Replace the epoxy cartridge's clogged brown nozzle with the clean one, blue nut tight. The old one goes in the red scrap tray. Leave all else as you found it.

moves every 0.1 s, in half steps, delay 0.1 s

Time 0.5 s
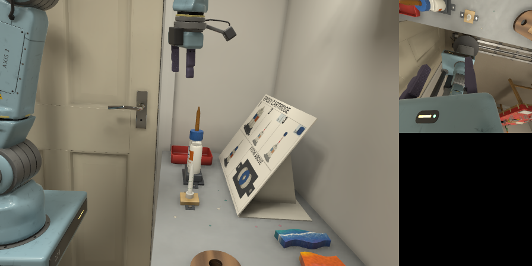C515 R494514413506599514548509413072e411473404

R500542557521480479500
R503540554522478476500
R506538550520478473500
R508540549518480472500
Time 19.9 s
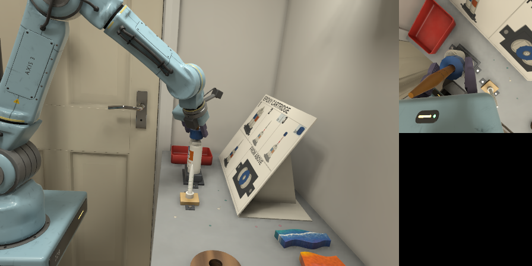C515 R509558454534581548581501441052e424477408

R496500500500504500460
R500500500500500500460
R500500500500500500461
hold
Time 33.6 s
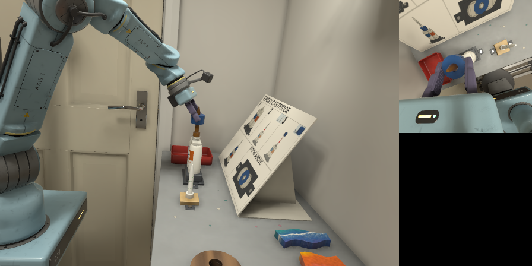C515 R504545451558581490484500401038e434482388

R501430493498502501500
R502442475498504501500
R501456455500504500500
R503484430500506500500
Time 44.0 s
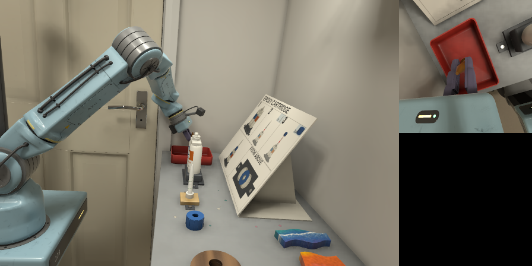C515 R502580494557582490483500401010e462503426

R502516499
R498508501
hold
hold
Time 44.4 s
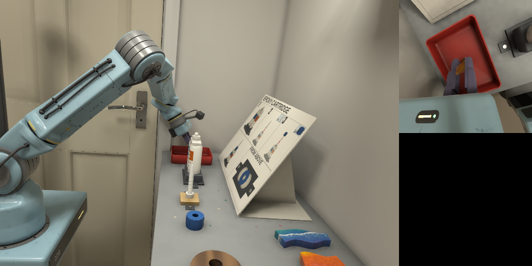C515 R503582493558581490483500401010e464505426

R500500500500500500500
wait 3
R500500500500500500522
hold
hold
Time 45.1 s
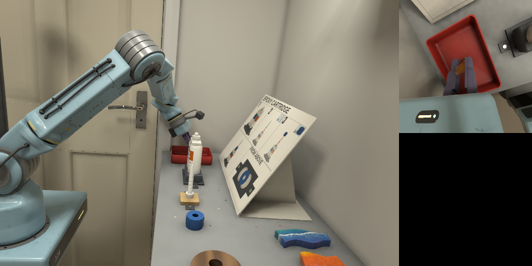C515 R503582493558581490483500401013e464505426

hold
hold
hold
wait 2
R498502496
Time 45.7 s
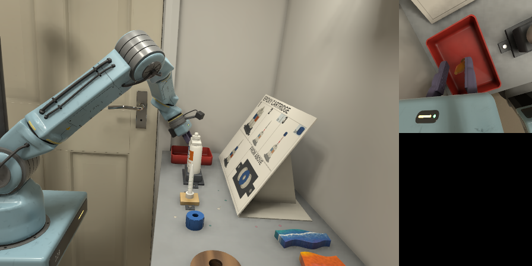C515 R503582493558581490483500401032e464505426

R494498492501500502500
R481480491
R468458493
R467448482
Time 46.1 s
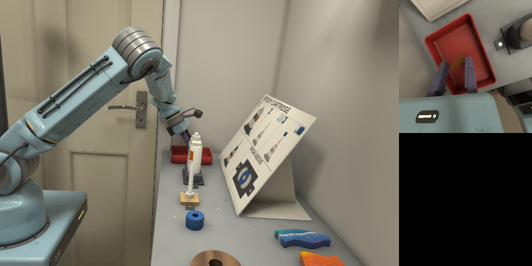C515 R500579492557582491483500401032e462503425

R474448464e466460461
R483450440e465458439
R491454418e455456424
R494460406e448456418
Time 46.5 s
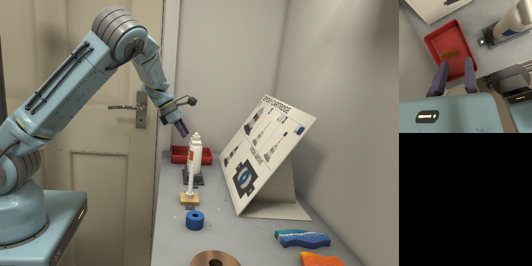C515 R494568482557581491484500401032e454494416

R495466401499500503500e443460416
R495474401e429458427
R496480398e401450449
R496486398e380446474
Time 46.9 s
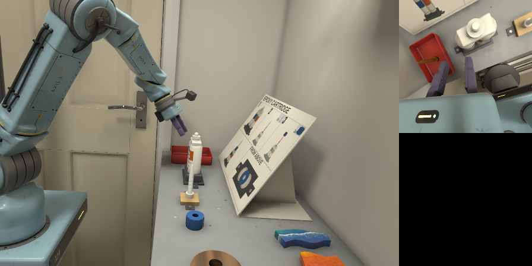C515 R493561461556582491484500401032e441484399

R498492397501502502500e372452500
R498498397e377462524
R498504397501500502500e389472545
R501512398e417484550
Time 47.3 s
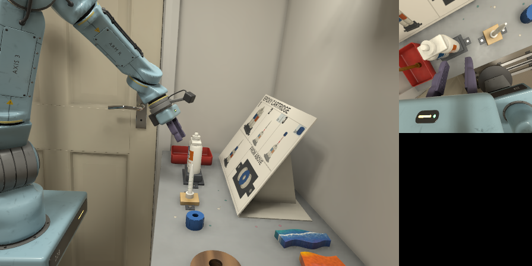C515 R492560438556582491483500401032e414474398

R504520401e453494531
R508530419
R512536437
R516536464
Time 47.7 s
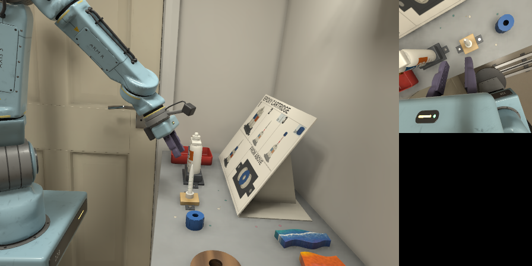C515 R493565418556583491483500401032e404472403

R516528486
R510516498
hold
R500500500
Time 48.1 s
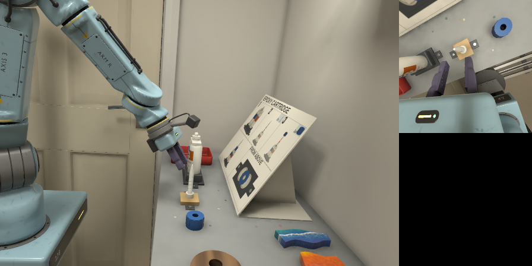C515 R496570415556583491484500401032e411474396

hold
hold
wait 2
R508510498
R517524499
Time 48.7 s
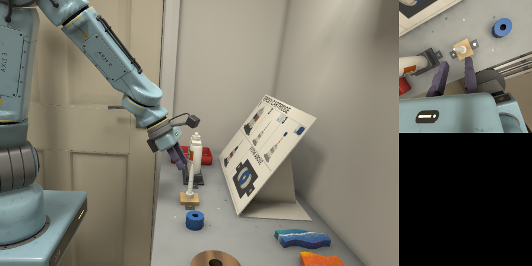C515 R496570415556583491483500401032e412474396

R527538501
R531542501
R527536501
R517524503
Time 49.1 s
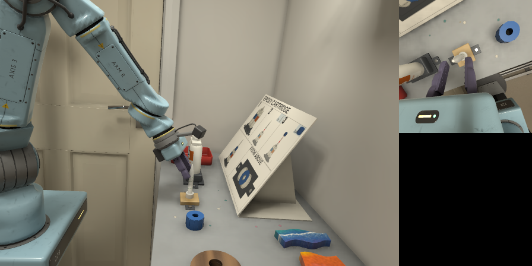C515 R501578415555583491483500401032e423478390

R509514505500500500500
R504506505
hold
hold
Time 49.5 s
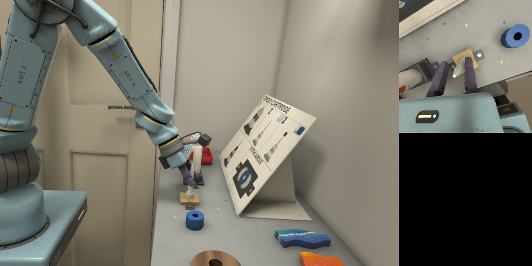C515 R504581415555583491483500401032e429480388

R500500500500500500468
hold
hold
hold
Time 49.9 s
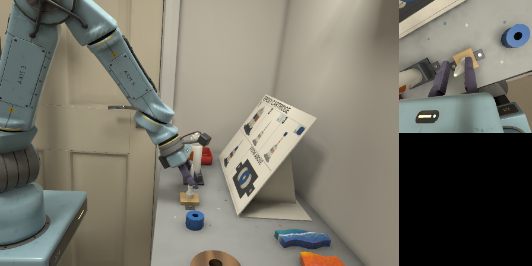C515 R504581416555583491483500401025e429480388

hold
hold
hold
hold
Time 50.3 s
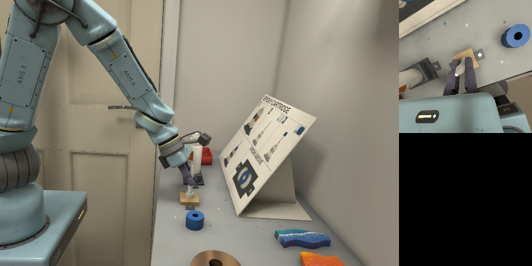C515 R504581416555583491483500401010e429480388

R500492500
R501480502
R502460508
R502440519e458484513
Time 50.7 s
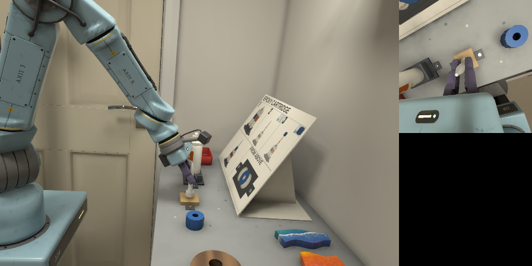C515 R504579416555583491483500401010e427479389

R501426535e457484516
R502420547
R503422558
R502426565
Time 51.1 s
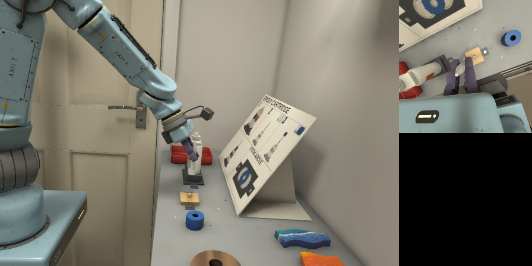C515 R504564423555583491483500401010e418476393

R503430572
R502434576
R503444578
R503454578
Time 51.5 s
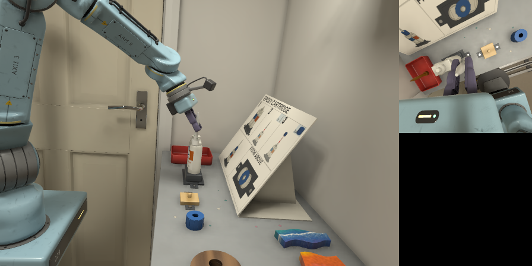C515 R504548438555583491483500401010e416475397

R503474567
R501496550
R500510529
R501514511
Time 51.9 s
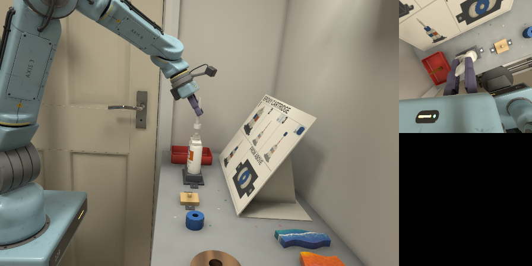C515 R505542453555583491483500401010e423477401

R500510500
hold
hold
hold
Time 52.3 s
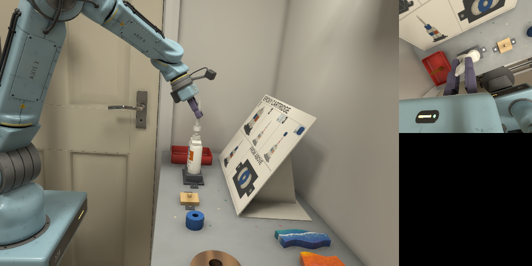C515 R505544454555583491483500401010e425477401

R500502500
R500504500
R500506500
R500508500
R500510500e511504495
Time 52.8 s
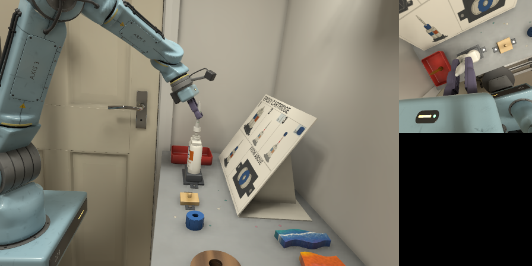C515 R505545454555583491483500401010e425477401

R500510500
R500510500
R500510500
R500510500498500501500
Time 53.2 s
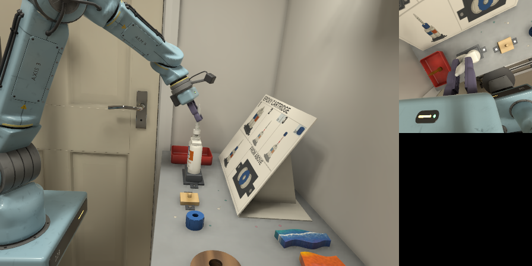C515 R505547454555583491483500401010e427478400

R500508500
R499508503
R500508500
R500508500
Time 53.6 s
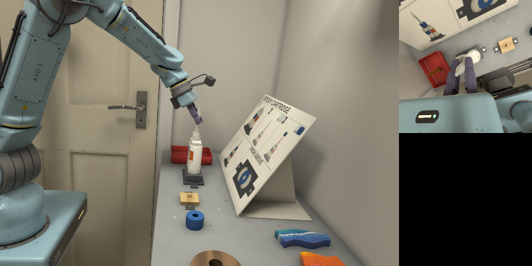C515 R505549454555583490483500401010e428478401

R500500500500500500500
hold
hold
hold
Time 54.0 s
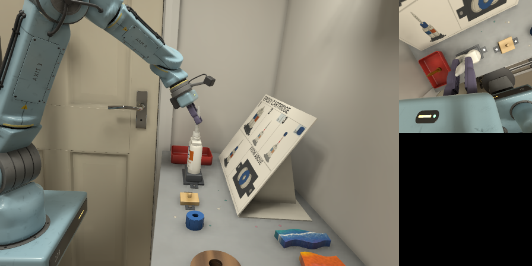C515 R505549454555583490483500401010e428478401

hold
hold
R500500500500500500522
hold
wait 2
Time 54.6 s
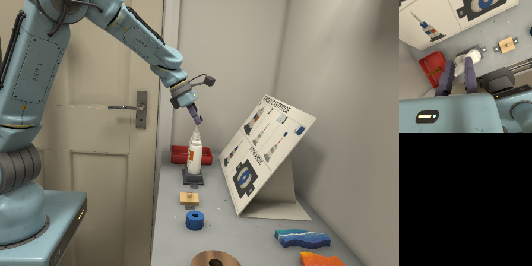C515 R505549454555583490483500401028e428478401

hold
hold
R499498494
R495494489
R482476491
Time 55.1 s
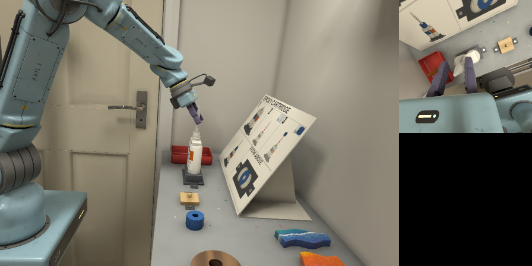C515 R505549453555583490483500401032e427478400

R471460494500500500530
R467458487
R470472474500504500500
R476498449500506500500
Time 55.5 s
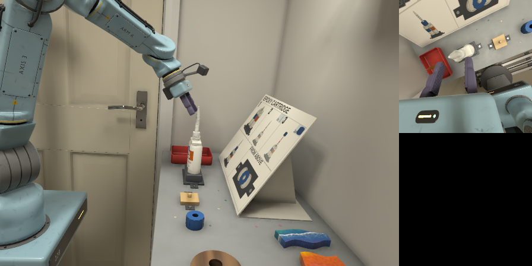C515 R499541450556583490483500401047e416475402

R481524427500508500500
R488538413500510500500
R492544411500510500500
R495548410499510498500
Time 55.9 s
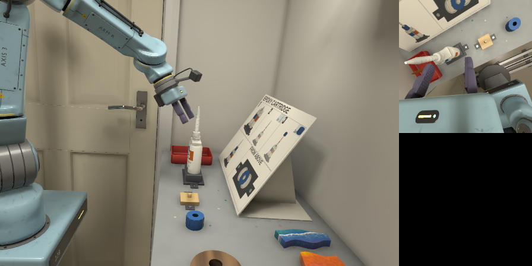C515 R495547435555582487477500403062e400472408

R495550410499510498500
R493550410500510500500
R495550414500512500500
R497552413499512498500
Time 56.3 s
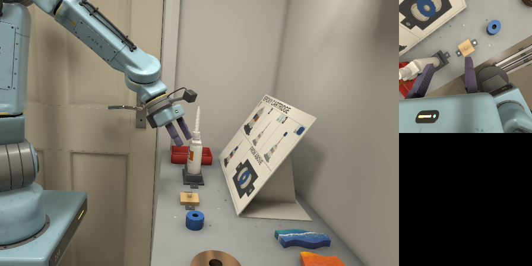C515 R494557415555582482469500405062e398472410

R498552415499510498500
R498554415499508498500
R503556417500508500500e544508433
R507556430500508500500e552514427
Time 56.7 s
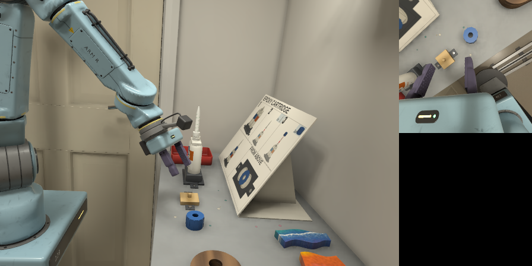C515 R493569396554581478463500407062e405472400

R514552445e554518431
R518542467499502498500
R517532483
R511516495
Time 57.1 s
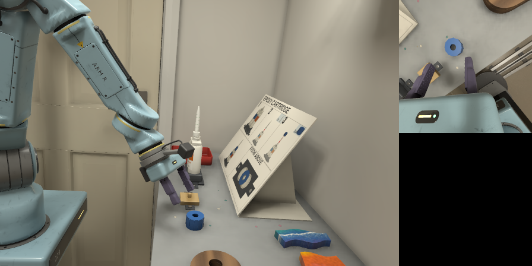C515 R496580386553581476459500409062e416476386

hold
hold
R500500500
hold
hold
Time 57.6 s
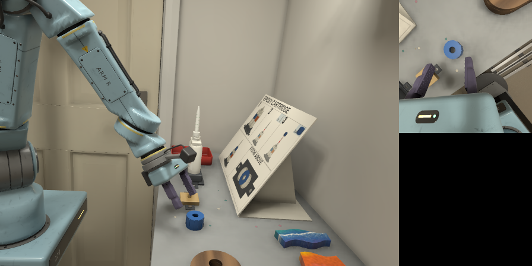C515 R497581385554581476459500409062e419478383

hold
R508510498
R517522494
R527538492
R532544492
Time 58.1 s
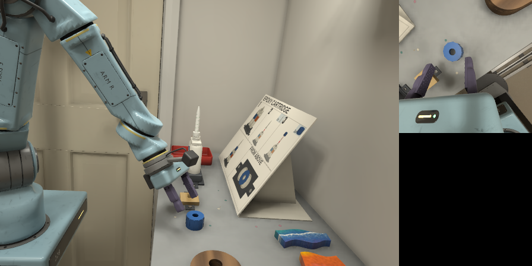C515 R499583385554581476459500409062e423479380

R528540494
R521526497
R512512501
R506506504
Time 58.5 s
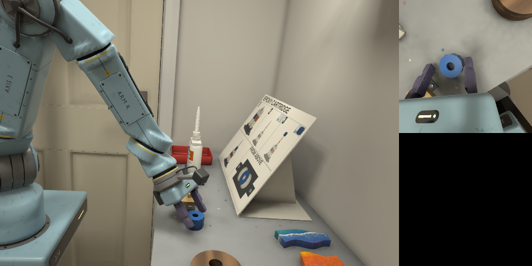C515 R505591383554581476459500409062e433486373

hold
hold
R500500500
hold
R500500500500500500460
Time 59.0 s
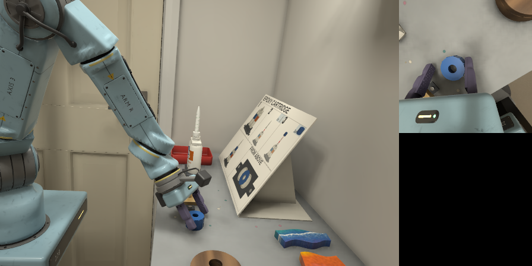C515 R506592384554581476459500409062e434487372

R500500500500500500460
R500500500500500500460
R500500500500500500460
R500500500500500500460
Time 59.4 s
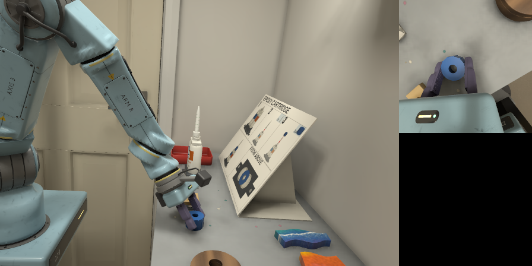C515 R506592384554581476459500409038e434487372

hold
hold
hold
R500488500
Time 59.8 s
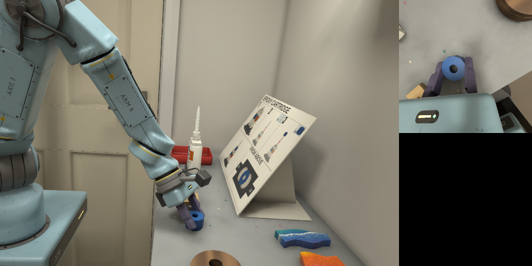C515 R506592384554581476459500409038e434487372

R500470504
R499446516e456470534
R499426531502498499500e444464546
R500416547502494499500e439462557
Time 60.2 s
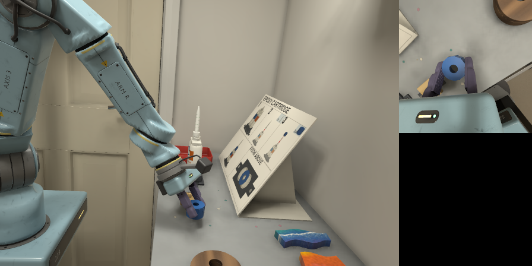C515 R505584386554581476460500409038e429483376

R500412557500494500500e439468557
R500414562500492500500e444476550
R499414564500492500500
R499418569500492500500
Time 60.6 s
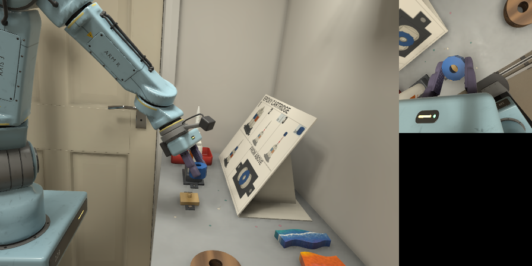C515 R505564399555581480465500406038e416476389

R498420572501492502500
R499422573501490502500
R500424575500490500500
R500428580500490500500
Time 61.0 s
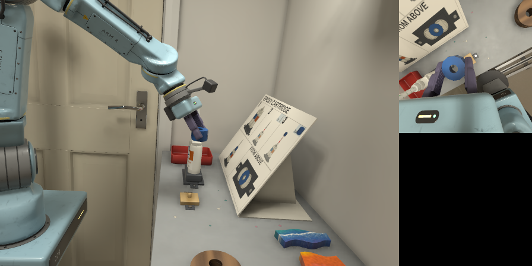C515 R505547415556581484471501404038e406473399

R500432584500492500500
R499440589500492500500
R498448589500492500500
R497466588500492500500
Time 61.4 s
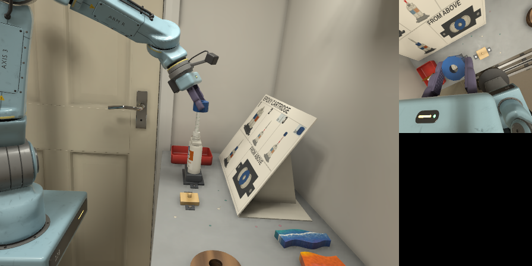C515 R505533434557581487478501403038e406472402

R499488582500492500500
R500520562500494500500
R500542538500496500500e545512492
R499556516e536510492
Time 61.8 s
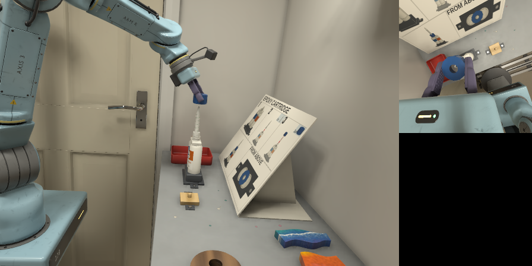C515 R505532449558581490482500402038e416474400

R500560504500498500500
R498564501
R498564501
R500560500
